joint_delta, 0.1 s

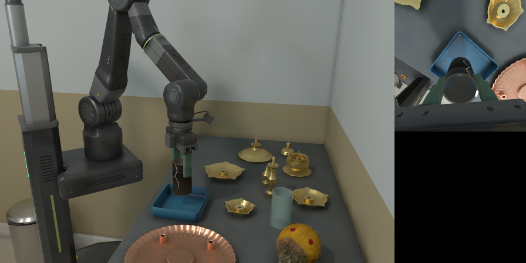R joints 66 32 97 0 51 -66, 176 -422 123, 0 0 -100, 0 -100 0, 56. Torso joints 422. Base. Camera -253 -1252 561, 48 82 -33, 86 -50 0

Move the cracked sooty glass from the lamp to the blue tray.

R500503502500495500492
